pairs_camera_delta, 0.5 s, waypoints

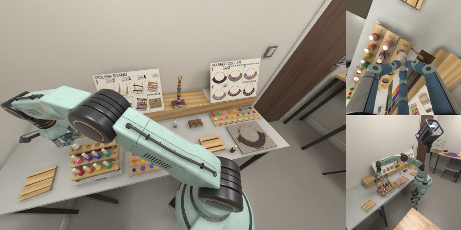R -524 128 580, -12 63 77, -24 -77 59, 11, tips 0 -15 146, 11 6 146, -11 6 146. Base. Head -43 49. Camera 1557, 0 -66 -75

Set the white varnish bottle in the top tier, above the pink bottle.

position x=+0 y=+11 z=+12 rotation rx=-2.3 ry=+0.4 rz=-0.4 grip=-11 thumb thumb_x=+0 thumb_y=+9 thumb_z=-4 index index_x=-7 index_y=-7 index_z=-4 middle middle_x=+8 middle_y=-8 middle_z=-5 | base forward=+0 left=+0 turn_left=+0.0 | head pan=+0.1 tilt=+0.0
